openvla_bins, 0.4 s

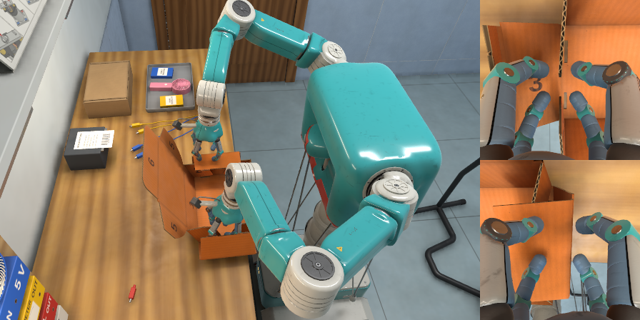R -102 -23 1164, -12 70 70, 61 -51 61, 46, tips 0 -30 123, 29 0 123, 0 30 123, -30 0 124. L -52 180 1020, -28 66 70, -76 -59 25, 34, tips 0 24 123, 23 0 123, 0 -24 123, -24 0 123. Base. Camera 958, 3 -66 -75

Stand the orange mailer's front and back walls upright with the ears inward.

128 128 128 128 128 128 94 128 128 128 128 128 128 128 128 128 128 128 128 108 140 140 125 108 145 4 128 116 122 110 128 119 128 147 119 147 128 119 128 128 128
